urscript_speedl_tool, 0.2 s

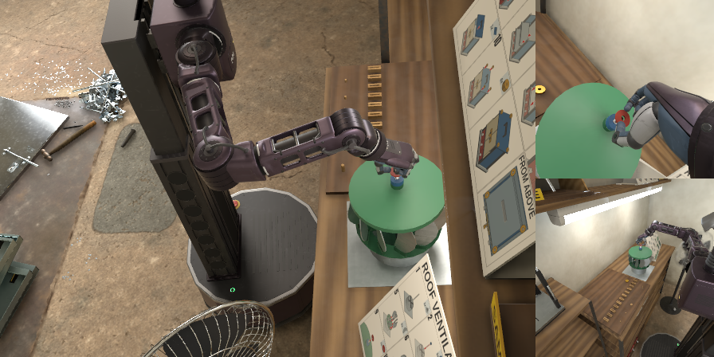R 85 1082 846, -2 100 3, 100 2 8, 12, tips 14 22 91, 14 55 92, 5 37 55, -9 35 48, -18 34 44. Base. Camera 1356, -14 77 62, 98 18 0

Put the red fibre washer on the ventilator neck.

speedl(in_tool([-0.001, 0.001, 0.008, 0.00, 0.00, 0.00]), a=5)
rq_move(255)
set_thumb([0.000, 0.000, 0.000])
set_index([0.000, 0.000, 0.000])
set_middle([0.000, 0.000, 0.000])
set_ring([0.000, 0.000, 0.000])
set_little([0.000, 0.000, 0.000])
set_base([0.000, 0.000, 0.00])
